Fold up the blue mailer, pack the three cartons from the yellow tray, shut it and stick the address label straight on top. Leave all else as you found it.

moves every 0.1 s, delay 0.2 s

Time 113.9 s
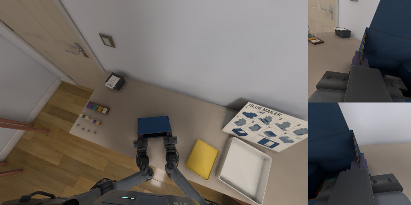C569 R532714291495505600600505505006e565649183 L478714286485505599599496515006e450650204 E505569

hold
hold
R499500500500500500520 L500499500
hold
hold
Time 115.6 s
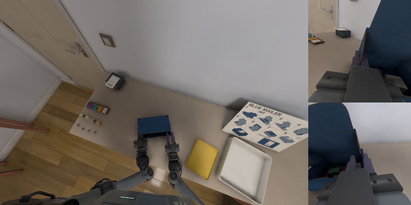C569 R534713277491509599600498510026e572645174 L478714286485506599599496515006e450650204 E505569

R511486506491495485500
R511486506491495486500
R510486505491494486500
R511486505491494485500e531490505
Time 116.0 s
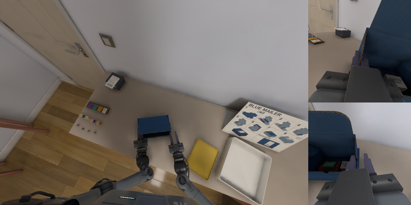C569 R539707278486523596596479519026e587641171 L478714286485506599599496515006e450650204 E505569

R511487506491495485500e527490507
R511486506491495486500
R510486506491495486500
R511486506491495485500
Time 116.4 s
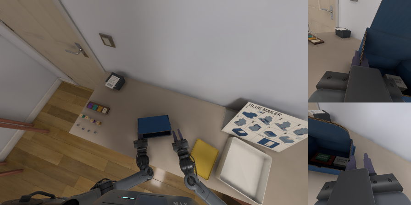C569 R544701280485540591587462531026e600636172 L478714286485506599599496515006e450650204 E505569

R511486506491495485500
R511486506491494486500
R507487506491493486500
R503487506492492487527
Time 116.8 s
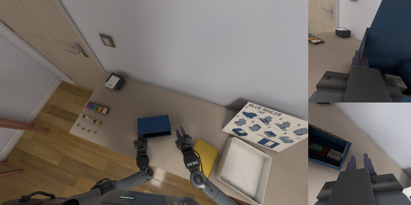C569 R548695283489555583574449544026e608633175 L478714286485506599599496515006e450650204 E505569

R497488507493490488500
R493488507493489489500
R491488507493488489500
R490488506493488489500
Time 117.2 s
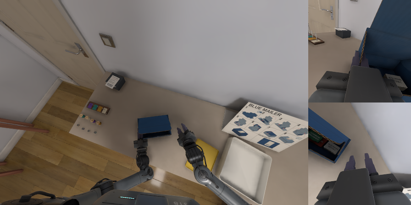C569 R549689285490566574556442559039e612632180 L478714286485506599599496515006e450650204 E505569

R490488506493488489500
R490488507493487489500
R491488507493487489500
R491488507493488489500
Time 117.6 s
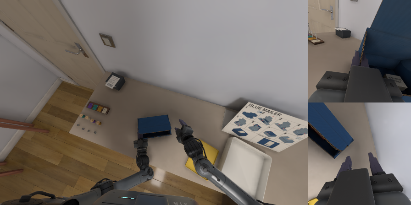C569 R544684288489575565533441574053e613634188 L478714286485506599599496515006e450650204 E505569

R489488506493488489500
R489488506493488489500
R487490505493489490500
R481492503494490491500
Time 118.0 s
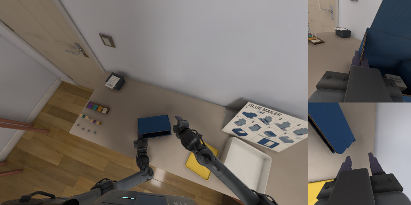C569 R540678291492583554508446584053e609638196 L478714286485506599599496515006e450650204 E505569

R469495499496493494500
R458498496498497497500
R451501494
R449503492
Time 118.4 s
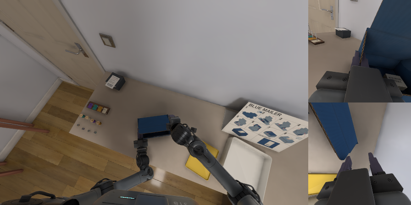C569 R529675292495588547492453588053e597644203 L478714286485506599599496515006e450650204 E505569

R452504490
R458506489
R469508487
R481511484
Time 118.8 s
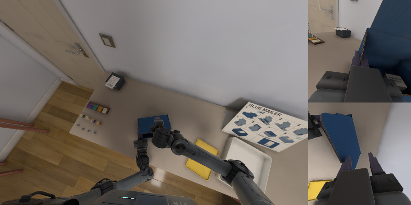C569 R508677288496588547491453588053e594643226 L478714286485506599599496515006e450650204 E505569

R491514484
R496516484
R499518486
R500521488
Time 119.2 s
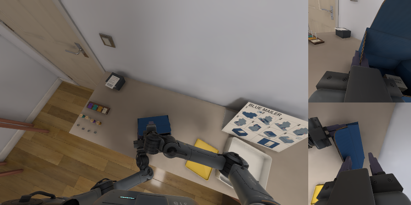C569 R501682282496588547491453588053e591641234 L478715285485505599599496515006e450650204 E505569

R501523492
R501523496
R500523501
R500524504
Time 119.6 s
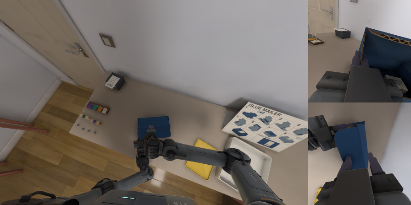C569 R501690278495588547492452588052e593639238 L478714285485504599599496515006e451650205 E505569

R499522508
R499518511
R500509506
R501501498
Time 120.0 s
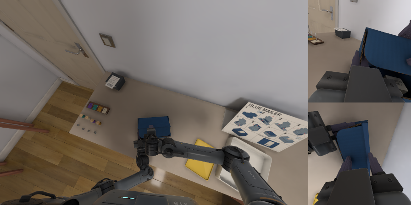C569 R501699280495588547492453588053e592638241 L478714286485505599599496515006e451650205 E505569

R501499496
hold
hold
L500500500500500500520
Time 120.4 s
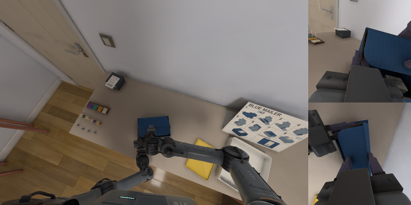C569 R501699280495588547491453588053e592638241 L478714286485505599599496515006e451650204 E505569

hold
hold
hold
hold
L500500500
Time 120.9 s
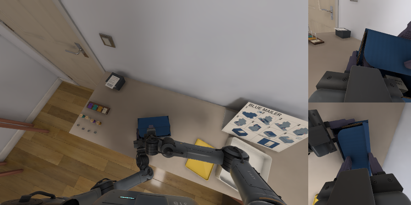C569 R501700280495588547491453588053e592638241 L478714286485505599599496515026e451650204 E505569

hold
L500500497
L501500493
L502499480500502501500e498498481
L502498467500503503500e494496470
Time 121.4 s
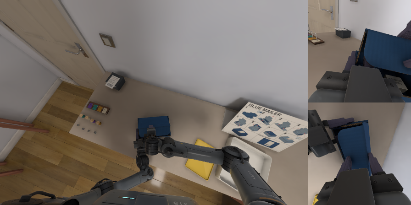C569 R501699280495588547491453588053e592638241 L478714285485505599599496515026e451650204 E505569

L497498465497503505500e482495469
L493498475494504506500e468495473
L486497489491505508500e455493479
L482497499488506509500e449492485
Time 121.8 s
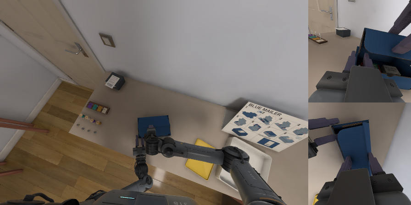C569 R501699280495588547491453588053e592638240 L478713272489508599599501511026e447648194 E505569

L480497504487506510500e450489489
L480497505487506510500e456488492
L481496504487506510500e459488496
L480496504487506510500
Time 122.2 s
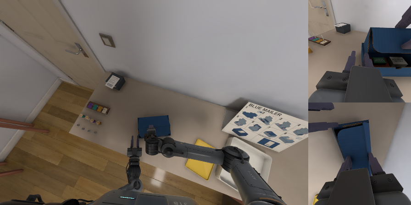C569 R501699280495588547491453588053e592638240 L470712272495525597599517501026e426645186 E505569

L480497505487506509500
L481497505487506509500
L483498505488506510500
L485499506488507509474
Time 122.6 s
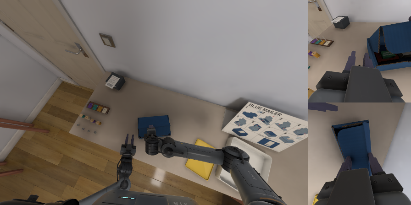C569 R501699280495588547491453588053e592638240 L462711273498543590595530487026e409639186 E505569

L491500511488510506500
L497501515489512504500
L501502518490513503500
L504503518490514502500
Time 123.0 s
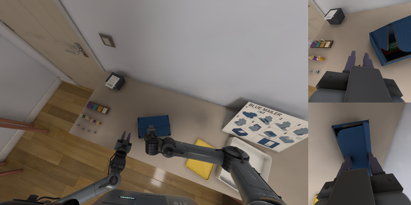C569 R501699280495588547491453588053e592638240 L456710277504559581588537469026e397634191 E505569

L504503518490515502500
L504503518490515502500
L504503518490514502500
L504503519490514502500
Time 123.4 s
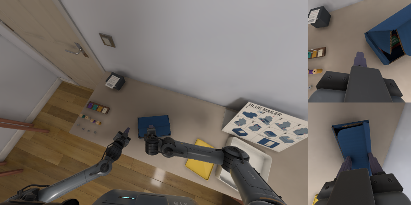C569 R501699280495588547491453588053e592638241 L458712285517571569577534446000e386630202 E505569

L504504519490515501500
L504504518490515502500
L504503517490515502500
L504504518489515502500
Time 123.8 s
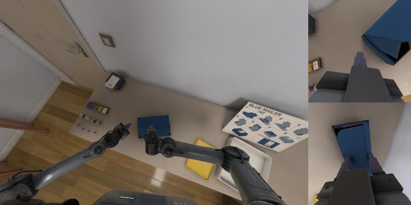C569 R501699280495588547491453588053e592638241 L459713293528580553562527426000e381626215 E505569

L504504518489514502500
L505503518489514502500
L505504517489515502500
L504504518490515502500
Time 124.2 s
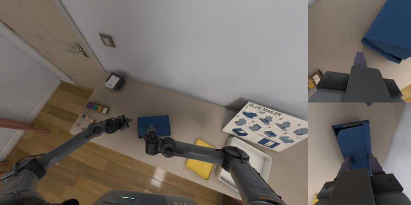C569 R501699280495588547491453588053e592638240 L461715301534588533544516412000e383626228 E505569

L504504517490515502500
L505503517489514502500
L508503517490513502500
L513505515492512502500
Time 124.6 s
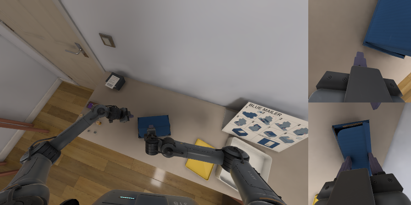C569 R501699280495588547491453588053e592638241 L463716309536592511523503403000e391628244 E505569

L525508510494508502500
L537511506497504501500
L545513503499502500500
L548513501
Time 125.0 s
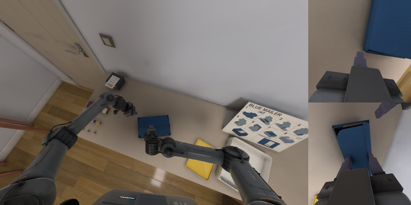C569 R501699280495588547491453588053e592638241 L471719315535594496508492401000e405629260 E505569

L548512501
L542512499
L530510496
L517507493
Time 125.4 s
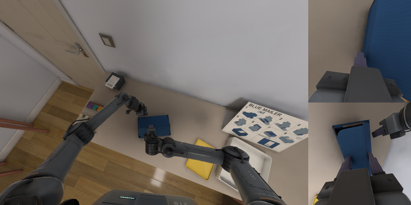C569 R501699280495588547491453588053e592638241 L492725316535594495507492401000e422632266 E505569

L507505489
L503503488
L500502491
L500502494
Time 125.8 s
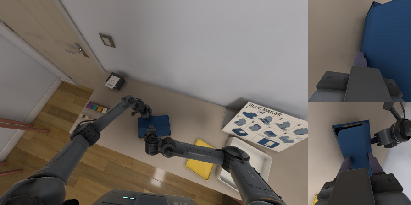C569 R501699280495588547491453588053e592638240 L499727313535594495507492401000e428634265 E505569

hold
hold
R499506505
R499513508
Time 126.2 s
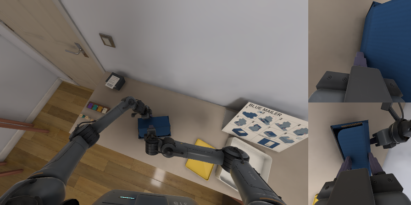C569 R501699280495588547491453588053e592638240 L499727311535594496507493401000e427634264 E505569

R499516505502500500500
R499517499503500500500
R500517497504500501500
R501518495504500501500
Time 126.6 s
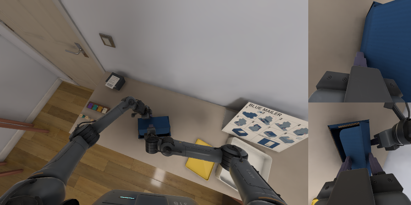C569 R501704282496588548491452587053e591638242 L499728311535594496507493401000e427634264 E505569

R502518496503500500497
R501519496501499500509
R501516495498500500500
R501513495494500499500
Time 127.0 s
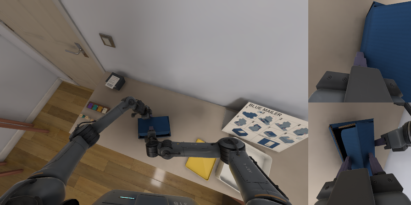C569 R500711280495585552492448585054e589634250 L499728311535594496507493401000e427634264 E505569

R501510493490500498500
R501508492487500498524
R501506491486500498500
R501504490487500499500
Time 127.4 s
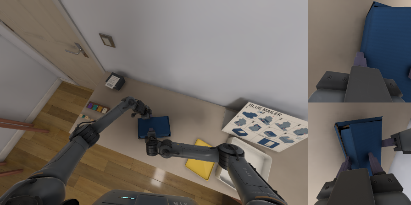C569 R501716277496590543491457590061e589638243 L499728311535594495507493401000e427634264 E505569

R501506491489500499500
R502510491490500499500
R502513493492500499500
R502516495495500499500
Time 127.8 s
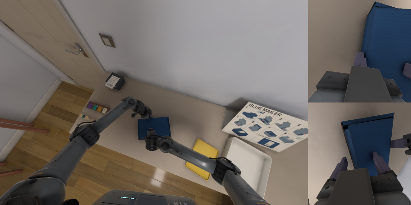C569 R501718273497596526491474596079e584646227 L499728311535594495507492401000e427634264 E505569

R501516497496500499500
R501514498496500500500
R500508499
hold
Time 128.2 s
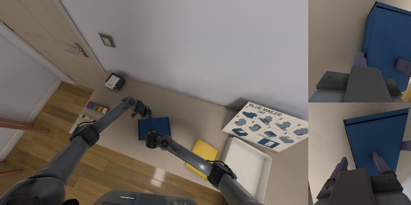C569 R502725272498598519490481598078e580648222 L499728311535594495507492401000e427634264 E505569

hold
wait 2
Le505505493
Le508509489
Le507508490
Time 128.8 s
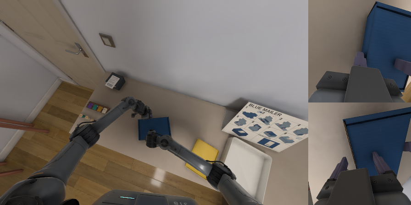C569 R502725272498598518490482598078e579648222 L499728311535594495507492401000e427634264 E505569

L499501500
hold
hold
hold
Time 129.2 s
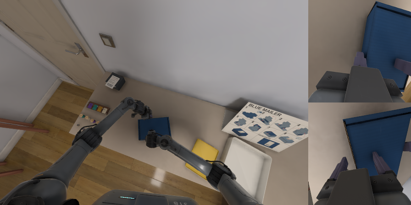C569 R502726272498598518490482598079e579648222 L499728311535594495507492401000e430637260 E505569

Re499500504
R500502500e500498512
Re500496518
Re500494520
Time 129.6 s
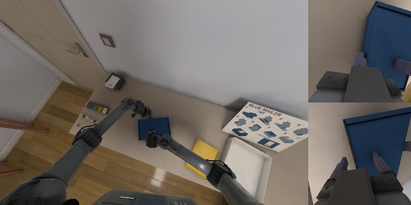C569 R502726272498598518490482598078e579648223 L499728311535594495507492401000e430637260 E505569

Re499493522
Re499492523
Re498494518
hold
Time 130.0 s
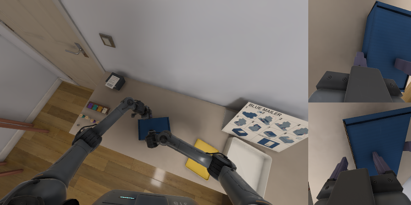C569 R502726272498598518490482598078e580645231 L499728311535594495507492401000e429637260 E505569

hold
R501483503498500500460 L499478505
R504465510497500502460 L495459511501501501540
R510464525496499504460 L483459518505502501540
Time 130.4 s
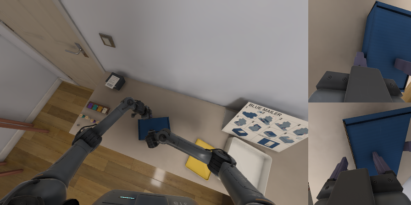C569 R502725272498598517490482598078e580644236 L499727311535594495507492401000e429637260 E505569

R517473536494499506460e488502500 L472470520508503501540
R518477539492499507470e487497514 L462480522510504502540
R519477541492499508500e500486535 L457485525512506503536
R519477540492499508500e520470555 L454487526514506503500
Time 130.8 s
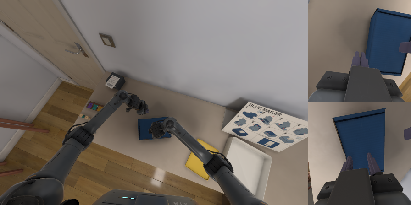C569 R507711283490599510490489599039e577646232 L490711318533594502504501400013e421635261 E505569

R520478538493500506500e526464555 L455487526514506502500
R513486524495500504500e515476532 L455486525513506502500
Re505491510 L454487524513505502500
R499501499 L454489524513505502500
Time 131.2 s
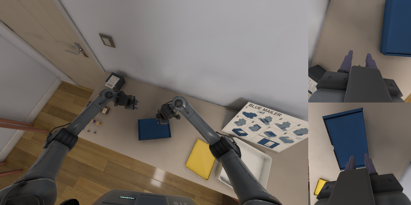C568 R515701300480598499490499600030e582636250 L470705330530594518494521402042e406630258 E505569

L455491525513505502500
L455495527513505502500
L454502527512505502500
L455506527512505502500
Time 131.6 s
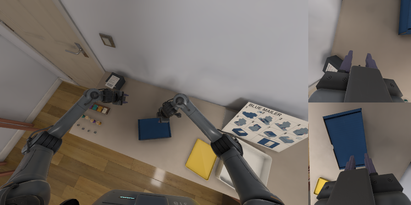C569 R515701300479598498490500599030e583633253 L450701341529589534486540409042e393624254 E505569

L455508528512504502500
L455509527511504502500
L455509527511504502500
L455508527511504502500
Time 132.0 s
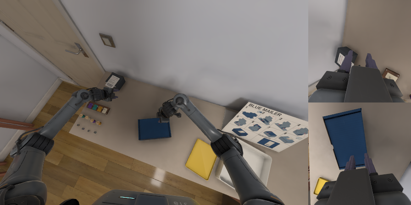C569 R515701300479598498490500599030e583633253 L430703353530583547478554419042e388620253 E505569

L455509527511504502500
L458508527511504502500
L462508524510504502500
L473505516506503501500
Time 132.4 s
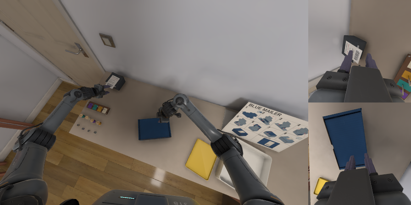C569 R515701300479598498490500599030e583633253 L410707365531575558471566431042e389619257 E505569

L488502507
hold
L500502499500499501500
hold
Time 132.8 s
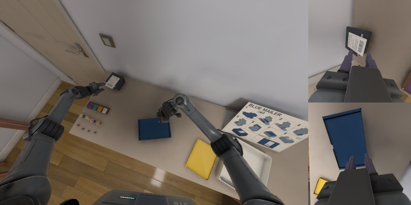C569 R515701300479598498490500599030e583633253 L401709371533571563468571437042e397617267 E505569

hold
hold
R500500499
R500500498 L501500499 B501499501
R499500497500501500500 L501500498500501500500 B503498503
